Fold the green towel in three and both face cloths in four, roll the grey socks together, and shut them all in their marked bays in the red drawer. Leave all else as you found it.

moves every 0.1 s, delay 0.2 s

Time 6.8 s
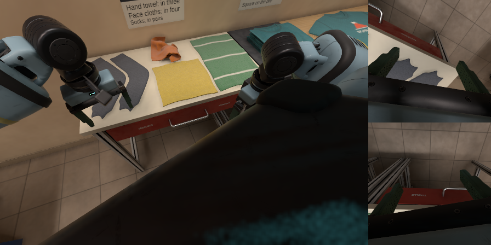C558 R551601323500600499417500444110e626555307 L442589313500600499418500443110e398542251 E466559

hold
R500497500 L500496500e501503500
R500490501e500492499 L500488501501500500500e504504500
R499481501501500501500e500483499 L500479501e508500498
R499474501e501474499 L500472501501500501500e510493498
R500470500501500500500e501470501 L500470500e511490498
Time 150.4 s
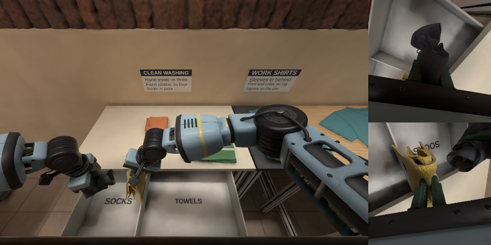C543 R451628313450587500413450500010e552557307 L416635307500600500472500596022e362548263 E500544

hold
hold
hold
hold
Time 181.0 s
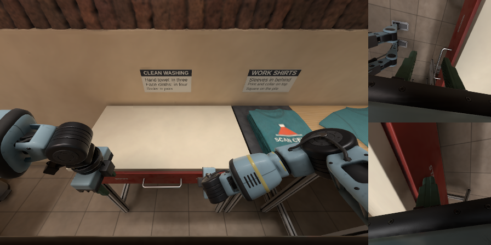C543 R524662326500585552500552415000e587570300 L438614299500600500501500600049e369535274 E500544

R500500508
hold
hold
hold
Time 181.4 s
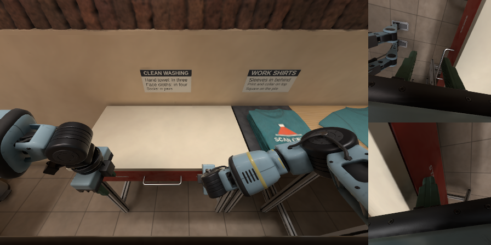C543 R524662328500586552500552414000e587570301 L438614300500600500501500600049e369535275 E500544

hold
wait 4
R500499505
R500496493500500500500e500497502
R500490479498500500532e503494501
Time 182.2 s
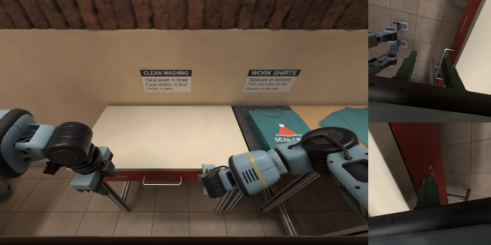C543 R524662328500586551500551414000e587570301 L438614300500600500501500600049e369535274 E500544

R500481463492500500500e507488501
R501469459488500500540e510479502
R500461458485500500540
R500457459483500500540
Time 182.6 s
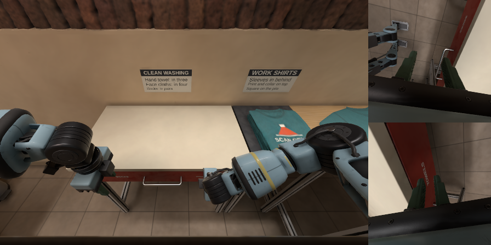C543 R524655318500589545500545411025e589566301 L438614299500600500501500600049e369535274 E500544

R500456459483500499540
R500459461484500499540
R500474474489500500535
hold
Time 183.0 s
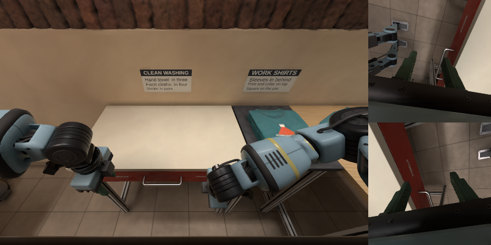C543 R524634299500598522500522402090e594552302 L438614299500600500501500600049e369535274 E500544

R500499498
hold
hold
hold
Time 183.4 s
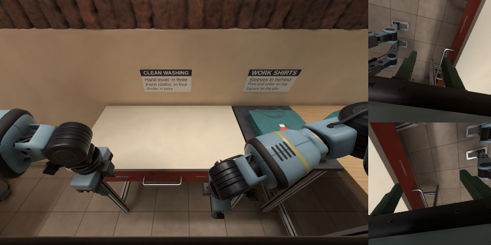C543 R524632296500598518500518402110e595551301 L438614299500600500501500600049e369535274 E500544

hold
hold
hold
hold
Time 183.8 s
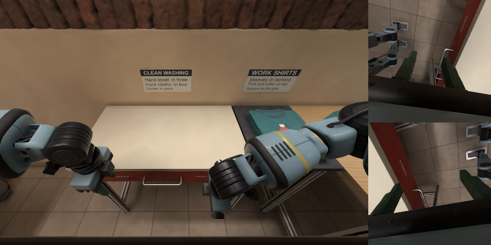C543 R524632296500598517500517402110e595551301 L438614299500600500501500600049e369535274 E500544

hold
hold
hold
hold
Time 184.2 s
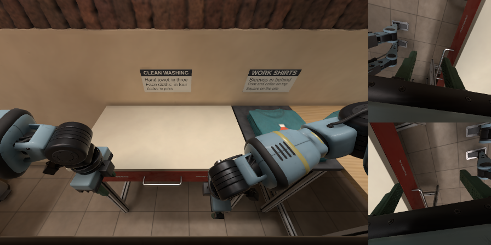C543 R524632296500598517500517402110e595551301 L438614299500600500501500600049e369535274 E500544

done
